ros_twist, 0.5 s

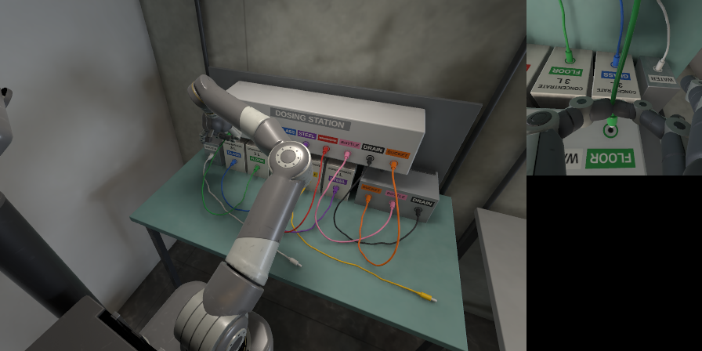R 655 401 1056, 42 13 -90, -20 98 5, 0, tips 0 -13 158, 30 93 177, 0 7 161, -30 93 177. Base. Camera -73 -213 1648, 65 40 -65, 50 -86 -2

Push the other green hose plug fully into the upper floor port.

twist: {linear: {x: 0.039, y: 0.003, z: 0.004}, angular: {x: -0.01, y: 0.03, z: 0.00}}
gripper: {position: 0.001}
thumb: {thumb_x: 0.000, thumb_y: 0.000, thumb_z: 0.000}
index: {index_x: 0.000, index_y: 0.000, index_z: 0.000}
middle: {middle_x: 0.000, middle_y: 0.000, middle_z: 0.000}
ring: {ring_x: 0.000, ring_y: 0.000, ring_z: 0.000}
cmd_vel: {linear: {x: 0.000, y: 0.000}, angular: {z: 0.000}}
